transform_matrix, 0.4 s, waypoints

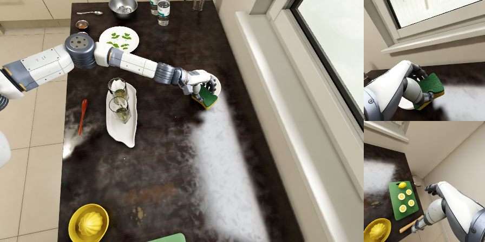R 528 18 373, 0 0 -100, 100 0 0, 96, tips 15 -12 123, 21 106 124, 4 106 125, -13 107 122, -28 104 102. L 489 670 133, 47 12 -87, -29 -91 -29, 41, tips 17 -14 125, 21 -70 126, 4 -70 125, -12 -66 122, -28 -66 109. Camera 584 231 774, -15 39 -91, 82 56 10
right matrix: 0.000 1.000 0.000 0.528 1.000 0.000 0.001 0.018 0.001 0.000 -1.000 0.373; gripper: 0.096; thumb: 0.015 -0.012 0.123; index: 0.021 0.106 0.124; middle: 0.004 0.106 0.125; ring: -0.013 0.107 0.122; little: -0.028 0.104 0.102
left matrix: 0.834 -0.292 0.469 0.489 -0.390 -0.913 0.124 0.670 0.392 -0.286 -0.875 0.133; gripper: 0.041; thumb: 0.017 -0.014 0.125; index: 0.021 -0.070 0.126; middle: 0.004 -0.070 0.125; ring: -0.012 -0.066 0.122; little: -0.028 -0.066 0.109

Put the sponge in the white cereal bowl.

right matrix: 0.000 1.000 0.000 0.528 1.000 0.000 0.000 0.018 0.000 0.000 -1.000 0.373
left matrix: 0.870 -0.167 0.463 0.464 -0.308 -0.919 0.248 0.743 0.384 -0.358 -0.851 0.132; gripper: 0.027; thumb: 0.015 -0.021 0.124; index: 0.021 -0.069 0.125; middle: 0.004 -0.069 0.125; ring: -0.012 -0.064 0.121
